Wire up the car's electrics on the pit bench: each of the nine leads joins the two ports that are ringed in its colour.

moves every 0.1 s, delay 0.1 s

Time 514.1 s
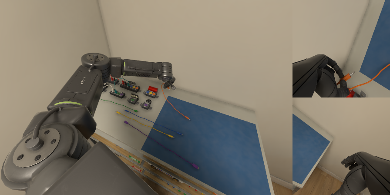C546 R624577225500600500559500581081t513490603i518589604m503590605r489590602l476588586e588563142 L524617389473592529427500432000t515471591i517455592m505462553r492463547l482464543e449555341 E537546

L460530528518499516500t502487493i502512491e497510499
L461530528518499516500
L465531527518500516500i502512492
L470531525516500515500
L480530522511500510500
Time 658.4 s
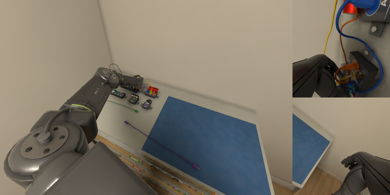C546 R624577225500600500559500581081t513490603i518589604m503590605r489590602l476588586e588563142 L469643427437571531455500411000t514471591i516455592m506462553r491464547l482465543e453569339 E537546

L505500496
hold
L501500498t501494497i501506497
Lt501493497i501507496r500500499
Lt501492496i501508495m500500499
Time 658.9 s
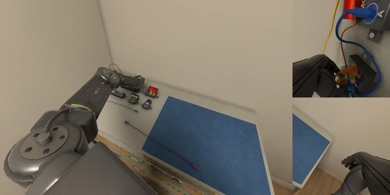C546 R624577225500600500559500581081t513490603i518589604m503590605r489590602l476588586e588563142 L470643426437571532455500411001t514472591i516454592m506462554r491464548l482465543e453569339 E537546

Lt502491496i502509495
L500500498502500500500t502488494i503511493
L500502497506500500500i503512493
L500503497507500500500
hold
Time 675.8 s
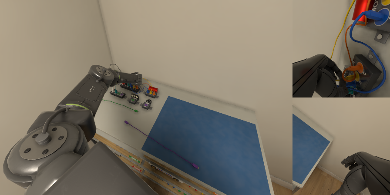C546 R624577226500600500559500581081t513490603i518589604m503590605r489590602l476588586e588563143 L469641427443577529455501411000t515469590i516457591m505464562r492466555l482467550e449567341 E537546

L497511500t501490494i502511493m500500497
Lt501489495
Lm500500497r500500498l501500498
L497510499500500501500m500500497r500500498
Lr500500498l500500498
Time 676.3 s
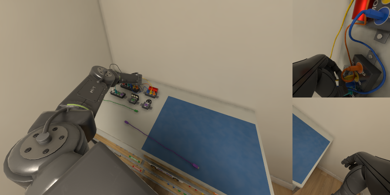C546 R624577226500600500559500581081t513490603i518589604m503590605r489590602l476588586e588563143 L469641427443577529455501411000t515467589i517457589m505464558r492466552l483467547e449567341 E537546

Lm500500497r500500498l500500498
Lr500500498
L498509499t501491496m500500498
L499503499500500500500t501495498i501505498m500500501r499500500
L500497498t500504501i499495501m500500505r500500502l500500502
L501494498t500509502i498488502m500501506r500500505l500501503
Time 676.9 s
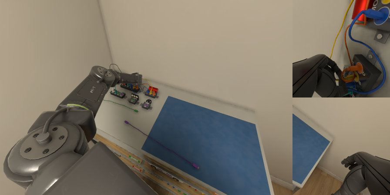C546 R624577226500600500559500581081t513490603i518589604m503590605r489590602l476588586e588563143 L469641427443577529456501410000t515468589i518457590m506464556r492466550l482467545e448567341 E537546

L502492498t499511502i496486502m500500505
L502490498m500499503
L502489497t500503500i499497500l500500502
L502492497r500500501
hold
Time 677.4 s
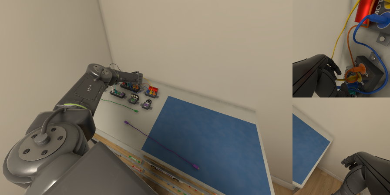C546 R624577225500600500559500581081t513490603i518589604m503590605r489590602l476588586e588563142 L470637425443577529455501410012t514478591i514443592m506463562r492466555l482468549e446564340 E537546

hold
hold
hold
L499499499
L499498499
L500496499e502494500
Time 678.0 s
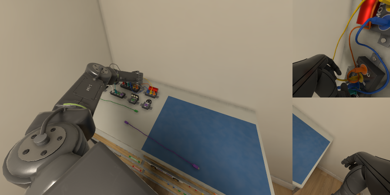C546 R624577225500600500559500581081t513490603i518589604m503590605r489590602l476588586e588563142 L471637425443577529455501410012t515478590i514444592m506463562r492466555l482467550e446564340 E537546

L501494498e501494501
L502493498
L502492498
L502493498
L502493498
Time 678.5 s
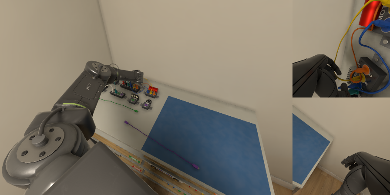C546 R624577225500600500559500581081t513490603i518589604m503590605r489590602l476588586e588563142 L472635425443577529455501411012t515478590i514444592m506463562r492466555l482467550e446562340 E537546

L502493498
L502492498
L502492498
L501492497
L501493497
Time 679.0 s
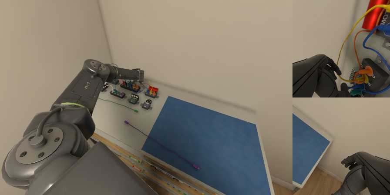C546 R624577225500600500559500581081t513490603i518589604m503590605r489590602l476588586e588563142 L473632424443577529455501411012t515478590i514444592m506463562r492466555l482467550e445560340 E537546

L501494498
hold
hold
hold
hold
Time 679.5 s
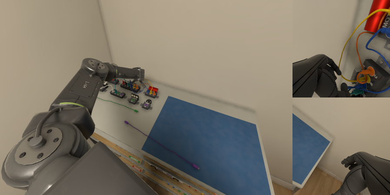C546 R624577225500600500559500581081t513490603i518589604m503590605r489590602l476588586e588563142 L473630424443577529455501410012t515478590i514444592m506463562r492466555l482467550e445559340 E537546

L503490497
L506479495
L508468494
L507464494
L499466499
L491471504e491486499
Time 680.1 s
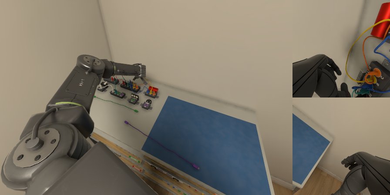C546 R624577225500600500559500581081t513490603i518589604m503590605r489590602l476588586e588563142 L476619422443577530455501411012t515478590i514444592m506463562r492466555l482467550e441554340 E537546

L489482505e493491499
L492491503e498495499
hold
hold
hold
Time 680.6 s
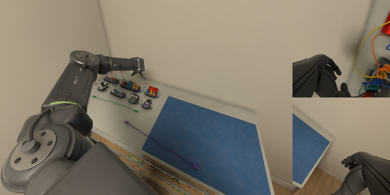C546 R624577225500600500559500581081t513490603i518589604m503590605r489590602l476588586e588563142 L473614424443577529455501410012t515478590i514444592m506463562r492466555l482467550e439552339 E537546

B499501500
B492505500
B480514499
B467523498
B459528498
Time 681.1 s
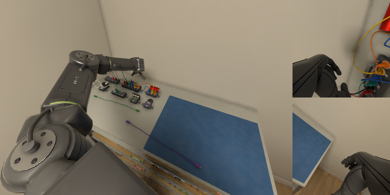C546 R623578225499600500559501581081t513490603i518589604m503590605r489590602l476588586e585564140 L472614423442576529455501410012t515478590i514444592m506463562r492466555l482467550e436552338 E537546

B458529499
B463525499
B474518499
B488508499
hold
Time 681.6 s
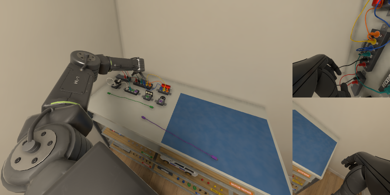C546 R625577226500600500559500581081t513490603i518589604m503590605r489590602l476588586e590563142 L474614424443577530455501411012t515478590i514444592m506463562r492466555l482467550e442552340 E537546

hold
hold
hold
hold
hold
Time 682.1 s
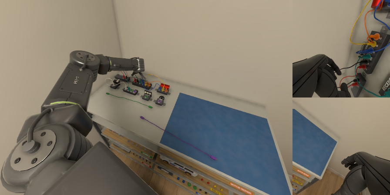C546 R624577225500600500559500581081t513490603i518589604m503590605r489590602l476588586e588564142 L473614424443577529455501410012t515478590i514444592m506463562r492466555l482467550e440552340 E537546

hold
hold
hold
hold
hold
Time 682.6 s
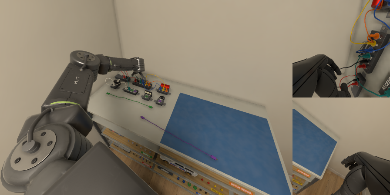C546 R624577225500600500559500581081t513490603i518589604m503590605r489590602l476588586e588563141 L473614424443577529455501410012t515478590i514444592m506463562r492466555l482467550e439552339 E537546

hold
L505502488497500494500t499505500i499495500
L511505476494500488500t499506500i499494500
L515507466491500483500
L517508461490500480500
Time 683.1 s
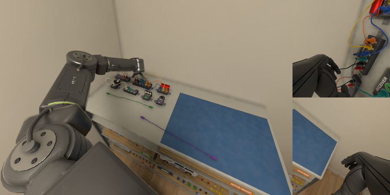C546 R624577225500600500559500581081t513490603i518589604m503590605r489590602l476588586e588563141 L476616418451584525455501410020t514483590i514438592m506463562r492466555l482467550e435552338 E537546

L518509459489500479500
L518510458489500478500
L519511458488501478500
L518513459488501478500
L519514459488501478500e482503492
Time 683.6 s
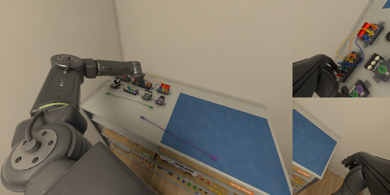C546 R624577226500600500559500581081t513490603i518589604m503590605r489590602l476588586e588563142 L486621400480597511455501411021t514483590i514438592m506463562r492466555l482467550e425553334 E537546

L518516458488500478500
L518517458488500478500
L518518458488500478500
L518518459489500478500
L518520459489500479500
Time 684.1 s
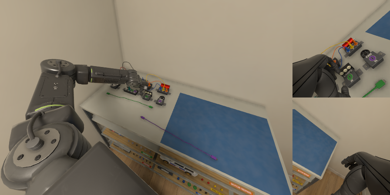C546 R624577226500600500559500581081t513490603i518589604m503590605r489590602l476588586e588563142 L495629383511599495455500411021t514483590i514438592m506463562r492466555l482467550e418556331 E537546

L517525464490500481500
L514531470492501485500
L509536480495501490500
L505536489
L503525495499500498500
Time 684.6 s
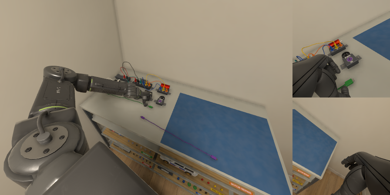C546 R624577226500600500559500581081t513490603i518589604m503590605r489590602l476588586e588563142 L501641371530594485454500411021t514483590i514438592m506463562r492466555l482467550e418562330 E537546

L501513498
hold
hold
hold
hold
L501507507t501495500i501505500
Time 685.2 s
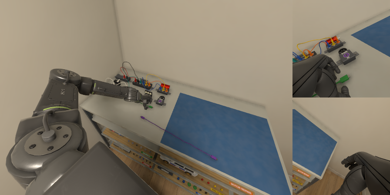C546 R624577226500600500559500581081t513490603i518589604m503590605r489590602l476588586e588563142 L501645371530594485455500411021t514483590i514438592m506463562r492466555l482467550e419564331 E537546

L503515513
L504522517i501505500
L504523515500499500500t500498500e522510509
L502521510
L500516504t499502500i500502500
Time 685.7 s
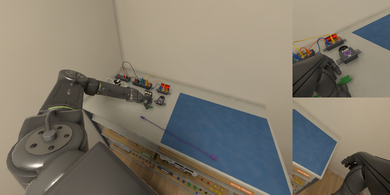C546 R624577226500600500559500581081t513490603i518589604m503590605r489590602l476588586e588563142 L503652376530594484455500411013t514478590i515443592m506463562r492466555l482467550e426567333 E537546

L499510501t500497499i501506498m500500498r500500498l500500499
Lt500501500i500501500m499500500r499500500l501500500
Lt500499500i499498500r500500501
Lm500500501r500500501l500500501
hold
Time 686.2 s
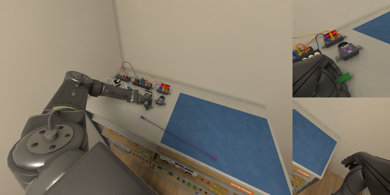C546 R624577226500600500559500581081t513490603i518589604m503590605r489590602l476588586e588563142 L503655377530594485455500411011t514478590i515445591m505463562r492466556l482467550e427569334 E537546

Lt500500501
Lt500496501i500504501
hold
Lt500496500i500504500
L499500499t500497500i501505500
Li501505500
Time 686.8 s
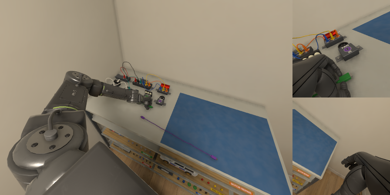C546 R624577226500600500559500581081t513490603i518589604m503590605r489590602l476588586e588563142 L503655377530594485455500411006t515474590i515448591m505463562r492466556l482467550e427569334 E537546

hold
Lt500501499i500501499
Lt500498499i500502498m500500498r500500498l501499498
Li500503498m500500497
Lt500496499i500504499r500500497
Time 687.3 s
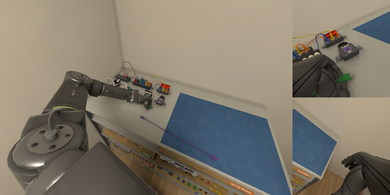C546 R624577226500600500559500581081t513490603i518589604m503590605r489590602l476588586e588563142 L503655377530594485455500411004t515474590i515451591m505463561r492466555l482467549e427569334 E537546

Lm500500497l500500498
Lt500498500i500502500r500500498l500500498
Lm500500497r500500498l500500498
Lr500499498
L500498499t500497499i500503499m500500499
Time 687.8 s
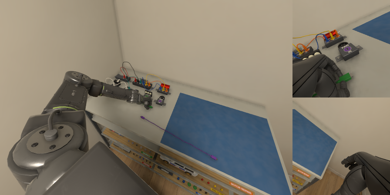C546 R624577226500600500559500581081t513490603i518589604m503590605r489590602l476588586e588563142 L503655377530594485455500411004t515473590i515451592m505463557r492466551l482467546e427569334 E537546

L500486499t500496498i501504498m500500499r500499499l500499499
L500471499m500500499r500499498l500499498
L499455498500502500500t501495498i501505497m500500498
L499445496500505500500i501505498
L499438493500507500500t501494498i501506497m500499498r500499498l500500499
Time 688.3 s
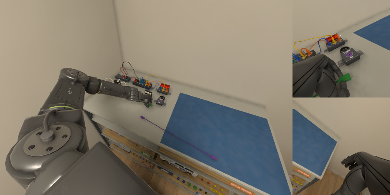C546 R624577225500600500559500581081t513490603i518589604m503590605r489590602l476588586e588563142 L503643377530594485454500411003t515473590i515451592m505463555r492465549l482466544e423561333 E537546

L499434492500508500500t500493498i501507497e479468492
Re501499501 L499431492499509499500t500492497i501508496e479472489
L499430492499509499500t501491496i502509495l500499499e481477488
L499429491499509500500t501490495i502510494
L499429491500509500500t501489495
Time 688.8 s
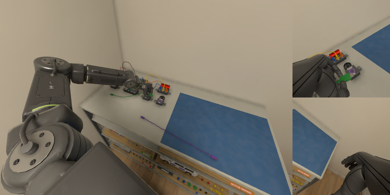C546 R624577226500600500559500581081t513490603i518589604m503590605r489590602l476588586e588563142 L503617374529594481445500417004t515473590i516452592m505462553r492464547l482465543e414550328 E537546

L499429491500510500500m500500499
L499430492500510500500
L499432492499510500500
L499435493499509500500
L499441495499509500500
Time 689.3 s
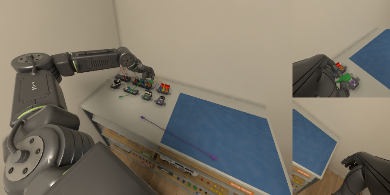C546 R624577226500600500559500581081t513490603i518589604m503590605r489590602l476588586e588563142 L502586371525594477433500426004t515473590i515452592m505462552r492464547l482465543e410546326 E537546

L499448497500509500500
L500453498500509500500e507485503
L501458498500509500500
L503463494500508500500
L506470489500507500500t501493497i501508496
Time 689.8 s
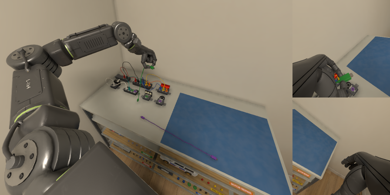C546 R624577226500600500559500581081t513490603i518589604m503590605r489590602l476588586e588563142 L503566370522594474424500435004t515473590i515452592m505462552r492464547l482465543e413541327 E537546

L511479480t501495498i501505497
L516487472
L520494465m500500501
L522498462t500494498i501506497
L523499461t500493497i501507496
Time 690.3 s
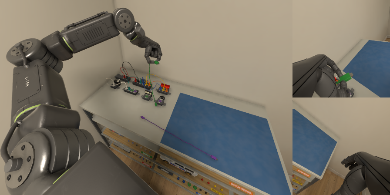C546 R624577226500600500559500581081t513490603i518589604m503590605r489590602l476588586e588563142 L508560360521594474422500438004t515473590i515451592m505462553r492464547l482465543e415538327 E537546

L523499461t501492497i502508496e506491502
L523499461t501491496i502509495
L523500461t501490495i502510494m500500499
L521502462
L519503466
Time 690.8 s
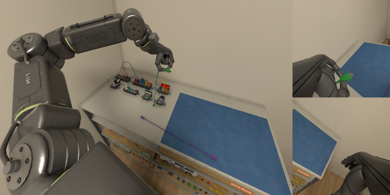C546 R624577226500600500559500581081t513490603i518589604m503590605r489590602l476588586e588563142 L520560342521594474422500438004t515473590i515451592m505462553r492464547l482465543e418534329 E537546

L513502476
hold
Lt501491496i502509495
Lt501494498i501506497
Lt501495498i501505497
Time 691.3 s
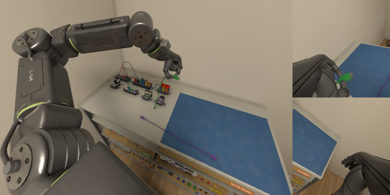C546 R624577226500600500559500581081t513490603i518589604m503590605r489590602l476588586e588563142 L523561336521594473422500438004t515473590i516451592m505462552r492464547l482465543e421533330 E537546

Lm500500501
hold
hold
hold
hold
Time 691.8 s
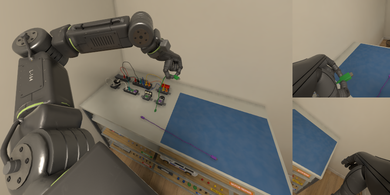C546 R624577226500600500559500581081t513490603i518589604m503590605r489590602l476588586e588563142 L523561336521594473422500438004t515473590i516451592m505462553r492464547l482465543e421533330 E537546

L501510496501498501500
L502521494502496502500
L500532496503495503500e503502502
L496538503504494504500
L488540514504493505500
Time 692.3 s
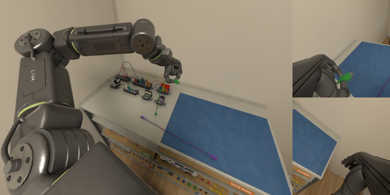C546 R624577226500600500559500581081t513490603i518589604m503590605r489590602l476588586e588563142 L524568335520595476425499434004t515473590i516451592m505462553r492464547l482465543e421534331 E537546

L480539524504493505500
L473536535504493505500
L468534543504493505500t500494498i501506497
L465533547505492505500t500493497i501507496
L463532549505492505500t500492497i501508496
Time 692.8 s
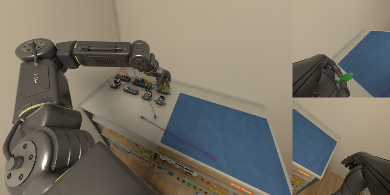C546 R624577226500600500559500581081t513490603i518589604m503590605r489590602l476588586e588563142 L514585349515597483432498427004t515473590i516451592m505462553r492464547l481465543e416542329 E537546

L463532549505493505500t501491496i502509495
L463532548505493506500t501490495i502510494e490509494
L464532547506493507500m500500499e495506497
L465531546507493509500
L466530543509495513500
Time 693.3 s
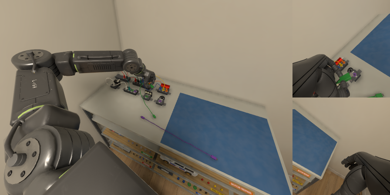C546 R624577226500600500559500581081t513490603i518589604m503590605r489590602l476588586e588563142 L499599369508599491440498420004t515473590i515452592m505462553r492464547l482465543e412546327 E537546

L468530539512496516500
L468529537514497519500
L469529536514497520500
L469529536514497521500
L469529536514497521500
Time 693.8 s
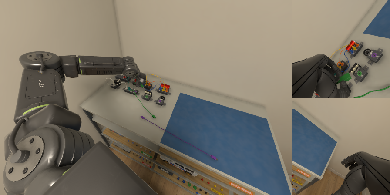C546 R624577226500600500559500581081t513490603i518589604m503590605r489590602l476588586e588563142 L485612387484598508445498417004t515473590i515452592m505462552r492464547l481465543e415548329 E537546

L469529536514497521500
L470529536514497520500
Re500499500 L470529536514497520500e520516511
L470530535514498520500
L472531534514498520500
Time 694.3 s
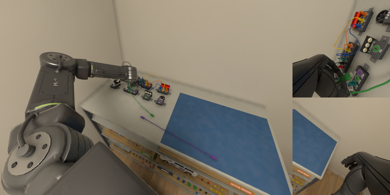C546 R624577226500600500559500581081t513490603i518589604m503590605r489590602l476588586e588563142 L469626404453584526450498414004t515473590i515452592m505462552r492464547l482465543e423553334 E537546

L477531532513498519500
L486530527510498513500e530525510
L494529522e527524507
L502525519e525522505
L505520516
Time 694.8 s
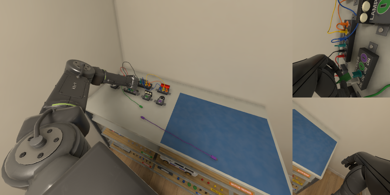C546 R624577225500600500559500581081t513490603i518589604m503590605r489590602l476588586e588563141 L462638416438571533452500412004t515473590i515452592m505462552r492464547l482465543e435562337 E537546

L506513511
hold
Lt501491496
Lt500494498i501506496
Lt500496498i501505497
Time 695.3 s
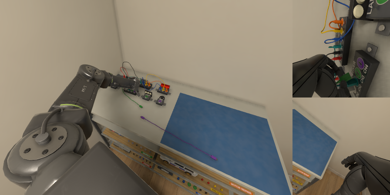C546 R624577225500600500559500581081t513490603i518589604m503590605r489590602l476588586e588563142 L464642419438571534452500412004t515473591i515452592m505462552r492464547l481465543e439565338 E537546

Lm500500501
hold
hold
hold
hold
